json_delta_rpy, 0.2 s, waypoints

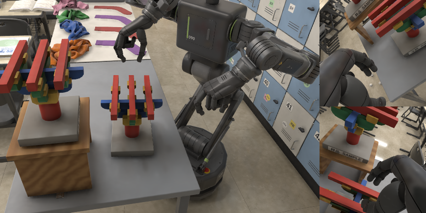R 598 60 1160, 21 18 -96, 71 -70 2, 35, tips 15 22 124, 24 72 126, 6 72 125, -10 41 66, -22 39 59. L 541 351 1072, 0 0 -100, -74 67 0, 50, tips 15 -14 125, 24 -79 125, 7 -79 125, -10 -40 66, -21 -39 59. Base. Camera 1171 640 1571, -63 -49 -60, -65 76 5

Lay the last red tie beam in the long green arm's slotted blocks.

{"right": {"position": {"x": -0.1, "y": 0.1, "z": 19.9}, "rotation": {"roll": 0.0, "pitch": -0.1, "yaw": 0.0}, "thumb": {"thumb_x": -0.3, "thumb_y": -0.3, "thumb_z": 0.0}, "index": {"index_x": 0.0, "index_y": 0.1, "index_z": 0.0}, "middle": {"middle_x": 0.0, "middle_y": 0.1, "middle_z": 0.0}, "ring": {"ring_x": 0.0, "ring_y": 0.0, "ring_z": -0.2}, "little": {"little_x": 0.2, "little_y": 0.1, "little_z": 0.3}}, "left": {"position": {"x": 0.1, "y": 0.1, "z": 0.3}, "rotation": {"roll": 0.1, "pitch": 0.0, "yaw": 0.0}, "thumb": {"thumb_x": 0.1, "thumb_y": 0.6, "thumb_z": 0.0}, "index": {"index_x": 0.0, "index_y": -0.1, "index_z": 0.0}, "middle": {"middle_x": 0.0, "middle_y": 0.5, "middle_z": -0.1}, "ring": {"ring_x": 0.0, "ring_y": -0.5, "ring_z": 0.1}, "little": {"little_x": 0.3, "little_y": 0.1, "little_z": 0.1}}, "base": {"forward": 0.1, "left": 0.0, "turn_left": 0.0}}
